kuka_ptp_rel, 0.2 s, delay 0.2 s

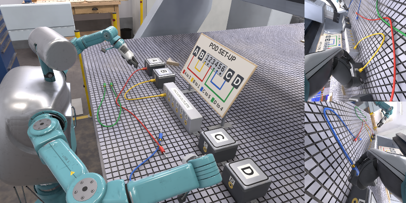R joints 109 73 -84 70 127 -82 -103, 561 -459 55, 42 1 -91, -3 100 -1, 3, tips 19 34 106, 19 58 107, 7 46 63. L joints 110 73 -70 114 97 -67 -36, 536 293 128, 45 17 -88, -34 94 0, 14, tips 17 -27 106, 17 -68 108, 7 -43 74. Torso joints 180. Base. Camera 259 -858 677, 27 79 -56, 95 -31 1

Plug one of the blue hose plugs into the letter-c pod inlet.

R: PTP_REL {A1 0.54, A2 -4.27, A3 -2.44, A4 1.51, A5 0.60, A6 3.14, A7 2.78}
R: GRIP(0.0)
R: SET_thumb({thumb_x 0.0, thumb_y -1.8, thumb_z 1.0})
R: SET_index({index_x -0.1, index_y 1.0, index_z 1.0})
L: PTP_REL {A1 0.30, A2 -0.08, A3 0.16, A4 -0.04, A5 0.12, A6 -0.30, A7 0.10}
SET_torso({t1 -1.8})
